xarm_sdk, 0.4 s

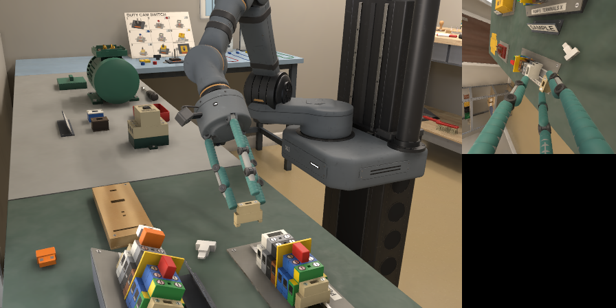R 436 313 90, 2 76 -65, 86 -35 -38, 47. Base. Camera 756 975 437, -37 -86 -35, -92 40 1
arm.set_servo_cartesian([435.6, 313.2, 90.2, -149.8, -41.3, 46.9])
arm.set_gripper_position(312)
base.move(0.0, 0.0, 0.0)

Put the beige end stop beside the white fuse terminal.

arm.set_servo_cartesian([430.4, 374.0, 81.4, -149.6, -41.7, 47.7])
arm.set_gripper_position(226)
base.move(0.0, 0.1, 0.0)
